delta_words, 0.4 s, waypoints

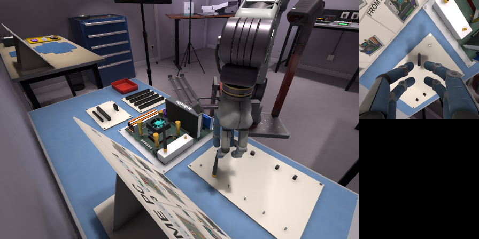R 116 323 324, 1 100 -1, -3 1 100, 20, tips 18 -18 147, 18 18 147, -18 18 146, -18 -17 146. Base. Camera 439, 0 59 81, 100 1 0

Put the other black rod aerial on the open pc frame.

R down 13 tipaway 0 open 1t500500500i500500500m500500500r500499500 B500500500
